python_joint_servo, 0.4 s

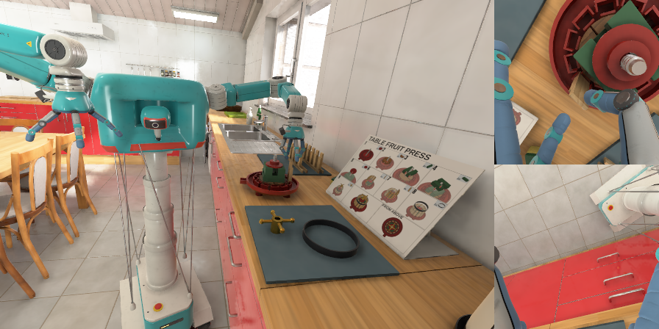R joints 105 74 -88 122 111 -82 -31, 372 -240 245, 1 0 -100, -13 99 0, 126, tips 0 -95 108, 95 0 109, 0 95 109, -93 0 110. L joints 67 99 -73 109 -81 69 -92, 409 470 154, 13 -5 -99, -46 -89 -2, 25, tips 0 20 123, 85 0 117, 0 -19 123, -85 0 117. Torso joints 531. Base. Camera 1104 -155 416, -81 48 -32, 49 87 8
right.servo_j([1.832, 1.286, -1.533, 2.127, 1.937, -1.428, -0.533])
right.gripper.move(0.126)
right.move_thumb(0.000, -0.095, 0.108)
right.move_index(0.095, 0.000, 0.109)
right.move_middle(0.000, 0.095, 0.109)
right.move_ring(-0.093, 0.000, 0.110)
left.servo_j([1.168, 1.720, -1.282, 1.910, -1.410, 1.201, -1.600])
left.gripper.move(0.025)
left.move_thumb(0.000, 0.020, 0.123)
left.move_index(0.085, 0.000, 0.117)
left.move_middle(0.000, -0.019, 0.123)
left.move_ring(-0.085, 0.000, 0.117)
torso.move(0.531)
base.move(0.000, 0.000, 0.000)

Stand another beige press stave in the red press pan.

right.move_index(0.095, 0.000, 0.108)
right.move_ring(-0.095, 0.000, 0.108)
left.servo_j([1.215, 1.825, -1.225, 1.890, -1.365, 1.320, -1.334])
left.gripper.move(0.028)
left.move_thumb(0.000, 0.021, 0.123)
left.move_index(0.095, 0.000, 0.110)
left.move_middle(0.000, -0.021, 0.123)
left.move_ring(-0.096, 0.000, 0.109)
